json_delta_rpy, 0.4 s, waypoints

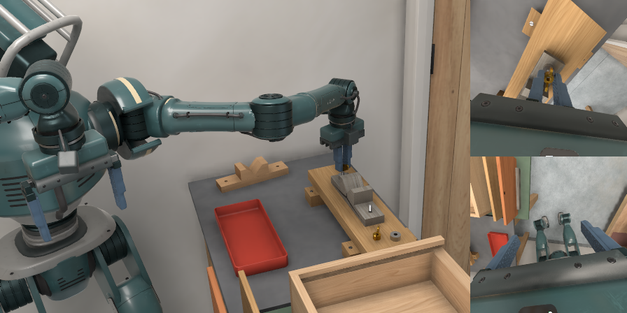R 416 -26 427, 0 0 -100, 0 -100 0, 110. L 199 710 129, 0 0 -100, 5 100 0, 17. Base. Camera 1158 -198 882, -75 46 -47, 56 82 -11

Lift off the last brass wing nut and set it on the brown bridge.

{"right": {"position": {"x": -0.1, "y": -0.1, "z": 0.0}}, "left": {"position": {"x": -36.9, "y": 6.2, "z": 17.8}, "rotation": {"roll": 0.0, "pitch": 0.0, "yaw": -9.5}, "grip": 0.00}, "base": {"forward": 0.1, "left": -0.1, "turn_left": 0.0}}
